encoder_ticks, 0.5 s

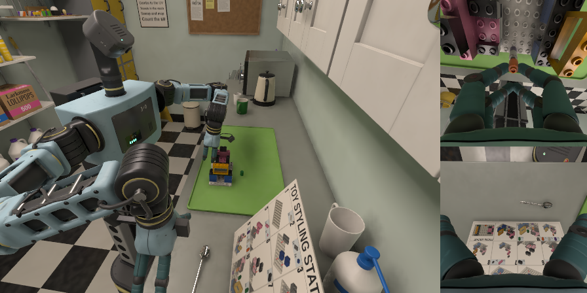R joints 99 66 -79 96 96 -108 -73, 466 -352 222, 0 0 -100, -25 97 0, 112, tips 19 -95 113, 19 94 113, -19 94 113, -19 -94 113. L joints 74 55 -76 130 -87 95 6, 324 148 87, -16 -6 -98, 37 -93 0, 9, tips 18 12 130, 19 -13 131, -19 -6 130, -19 4 130. Torso joints 729. Base. Camera 646 -520 636, -31 77 -55, 93 37 0
3179,2804,1144,3145,3140,815,1212,112,19,-95,113,19,94,113,-19,94,113,-19,-94,113,2892,2675,1181,3529,1063,3132,2121,9,18,12,130,19,-13,131,-19,-6,130,-19,4,130,729,0,0,2048

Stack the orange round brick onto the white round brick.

3179,2804,1144,3145,3141,815,1212,112,19,-95,113,19,94,113,-19,94,113,-19,-94,113,2883,2670,1171,3522,1047,3128,2118,0,18,-5,122,19,17,114,-19,19,114,-19,-20,114,729,0,0,2048
